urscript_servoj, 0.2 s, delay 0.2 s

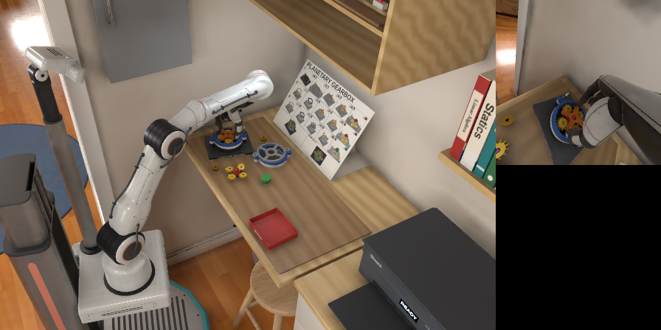R joints -33 31 64 4 105 -127, 493 441 86, -1 0 -100, -56 83 1, 42, tips 21 23 177, 21 108 178, 9 64 89, -15 61 80, -31 60 72. Torso joints 269. Base. Camera 215 -1037 1245, 18 73 -67, 97 -23 1
servoj([-0.5737, 0.5342, 1.1222, 0.0769, 1.8318, -2.2114])
rq_move(177)
set_thumb([0.021, 0.023, 0.177])
set_index([0.021, 0.108, 0.178])
set_middle([0.009, 0.064, 0.089])
set_ring([-0.015, 0.061, 0.080])
set_little([-0.031, 0.060, 0.072])
set_torso([0.269])
set_base([0.000, 0.000, 0.0000])

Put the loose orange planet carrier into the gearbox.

rq_move(167)
set_thumb([0.021, 0.019, 0.177])
set_index([0.021, 0.113, 0.178])
set_ring([-0.015, 0.061, 0.079])
set_base([0.000, 0.000, 0.0001])
